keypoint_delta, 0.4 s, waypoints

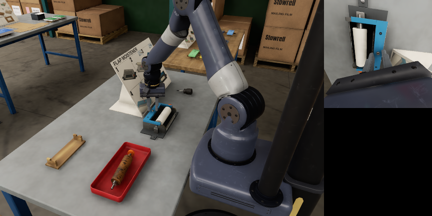R -37 612 953, 1 100 1, -100 1 -4, 24. Base. Camera 684, 1 54 84, 100 -1 0

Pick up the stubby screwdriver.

R523461510493498525495498515 B500500501
